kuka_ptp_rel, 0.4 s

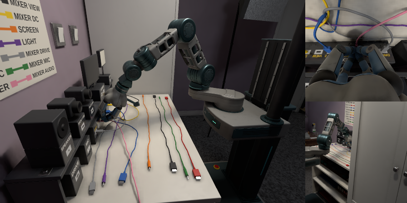R joints 32 -57 29 101 15 20 -26, 707 56 65, 52 -3 -85, 64 68 37, 0, tips 0 -10 158, 12 0 159, 0 6 157, -10 0 159. Torso joints 543. Base. Camera 553 721 430, -10 -91 -40, -99 10 1

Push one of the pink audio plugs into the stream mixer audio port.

PTP_REL {A1 0.51, A2 -1.26, A3 -1.39, A4 2.24, A5 0.31, A6 -0.71, A7 0.74}
SET_thumb({thumb_x 0.0, thumb_y 0.3, thumb_z 0.1})
SET_middle({middle_x 0.0, middle_y -0.1, middle_z 0.1})
SET_ring({ring_x -0.1, ring_y 0.0, ring_z -0.5})
